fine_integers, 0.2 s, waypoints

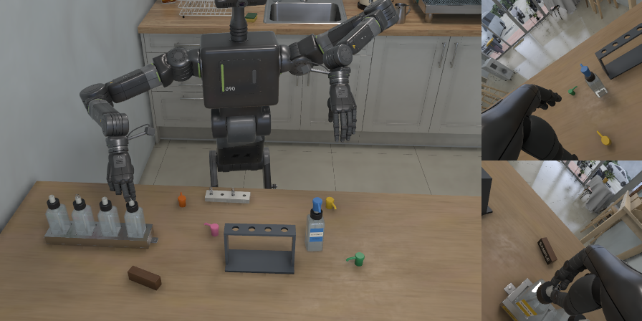R 527 -375 1057, 3 1 -100, 99 13 3, 5, tips 15 34 125, 24 54 126, 6 55 125, -10 42 61, -21 40 55. L 407 276 1187, 0 0 -100, -100 0 0, 96, tips 15 12 123, 21 -106 124, 4 -106 125, -13 -107 122, -28 -104 102. Base. Camera 1732 -91 2014, -82 4 -57, 6 100 -2
52695,-37464,105715,20586,23471,425,469,1537,3444,12461,2409,5351,12627,646,5475,12544,-961,4178,6075,-2105,4019,5503,40680,27581,118679,22219,-22193,11,9600,1503,1198,12309,2111,-10565,12424,402,-10618,12530,-1256,-10691,12154,-2815,-10436,10223,0,0,0

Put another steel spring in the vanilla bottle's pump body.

52696,-37465,105635,20592,23478,416,957,1538,3194,12462,2405,5599,12643,646,5825,12544,-966,4176,6065,-2071,4021,5522,40694,27571,118680,22212,-22187,7,9600,1501,1197,12309,2112,-10564,12424,402,-10618,12530,-1257,-10691,12154,-2816,-10435,10223,-6,1,-3
